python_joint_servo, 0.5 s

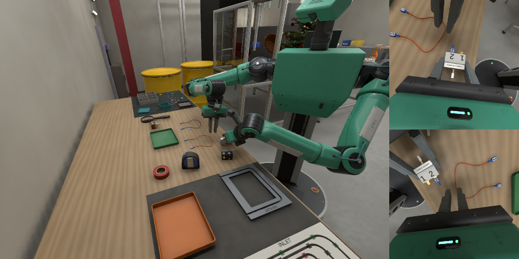R joints 37 68 -34 131 74 -101 8, 440 -346 55, 12 0 -99, 68 -73 9, 15. L joints 49 -8 -57 83 -106 84 -48, 450 -263 22, -35 -60 -72, -86 51 0, 45. Torso joints 546. Camera 1108 10 479, -72 -50 -48, -55 83 -4
right.servo_j([0.652, 1.189, -0.593, 2.294, 1.297, -1.763, 0.145])
right.gripper.move(0.015)
left.servo_j([0.863, -0.139, -1.001, 1.449, -1.848, 1.471, -0.830])
left.gripper.move(0.045)
torso.move(0.546)

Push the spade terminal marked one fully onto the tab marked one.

right.servo_j([0.553, 1.238, -0.491, 2.141, 1.178, -1.686, 0.903])
right.gripper.move(0.018)
left.servo_j([0.863, -0.139, -1.001, 1.449, -1.847, 1.471, -0.830])
left.gripper.move(0.031)
